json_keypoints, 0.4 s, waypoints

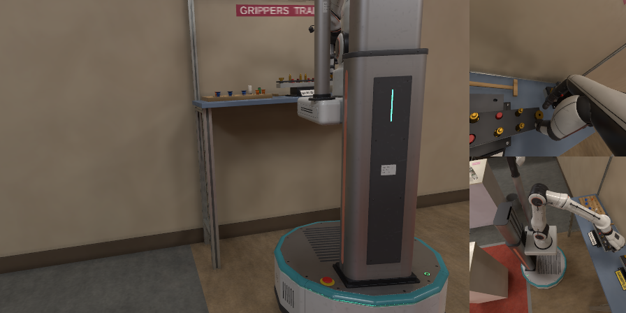R 596 -110 975, 1 -3 -100, 90 -44 3, 14, tips 31 40 177, 30 93 179, 8 57 91, -14 54 84, -30 54 77. Base. Camera -1214 513 934, 98 -4 -21, -5 -100 -5
{"arm": {"points": [594.0, -105.8, 1095.2, 580.4, -102.3, 974.8, 610.6, -117.2, 975.7], "thumb": [30.7, 39.7, 177.4], "index": [29.7, 92.7, 178.6], "middle": [7.7, 56.8, 91.2], "ring": [-14.1, 53.8, 83.7], "little": [-30.4, 53.6, 77.1]}, "base": [0.0, 0.0, 0.000]}

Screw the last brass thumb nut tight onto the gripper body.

{"arm": {"points": [594.8, -110.3, 1095.1, 581.7, -111.3, 974.6, 615.2, -111.5, 975.6], "thumb": [30.5, 39.4, 177.3], "index": [29.8, 93.0, 178.7], "middle": [7.7, 56.3, 91.6], "ring": [-14.4, 53.9, 83.0], "little": [-30.0, 53.5, 77.3]}}
